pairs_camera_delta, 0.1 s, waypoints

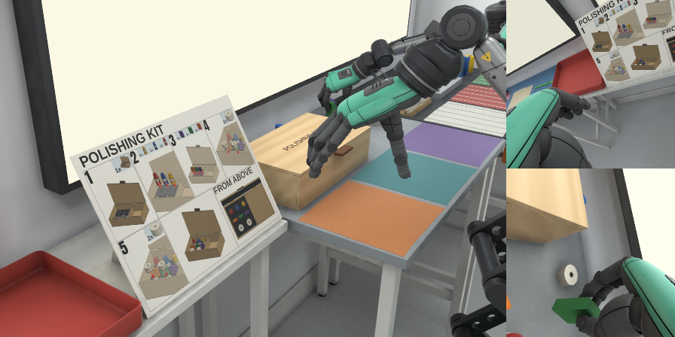R 239 -188 1719, -11 64 76, -99 1 -15, 11, tips 15 33 125, 24 58 126, 6 59 125, -10 43 56, -22 41 51. L 146 -2 776, 0 91 42, 98 8 -17, 96, tips 15 12 123, 21 -106 124, 4 -106 125, -13 -107 122, -28 -104 102. Base. Camera 1439, 0 -91 -42

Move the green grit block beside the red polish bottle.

R: position x=+1 y=+10 z=+7 rotation rx=-0.2 ry=-0.2 rz=-0.2 grip=-11 thumb thumb_x=+1 thumb_y=+15 thumb_z=-4 index index_x=-2 index_y=-9 index_z=-3 middle middle_x=+0 middle_y=-7 middle_z=-3 ring ring_x=+0 ring_y=+0 ring_z=+0 little little_x=+0 little_y=+0 little_z=+0 | L: position x=+0 y=+0 z=+0 | base forward=+0 left=+0 turn_left=+0.0
